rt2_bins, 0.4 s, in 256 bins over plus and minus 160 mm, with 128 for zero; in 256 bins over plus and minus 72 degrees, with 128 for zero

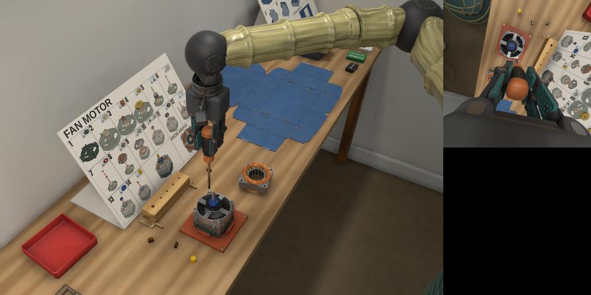R 672 -316 253, 1 -1 -100, 100 6 1, 27. Camera 277 323 921, 36 -64 -68, -87 -50 0

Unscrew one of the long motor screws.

0 128 127 127 128 128 128 254
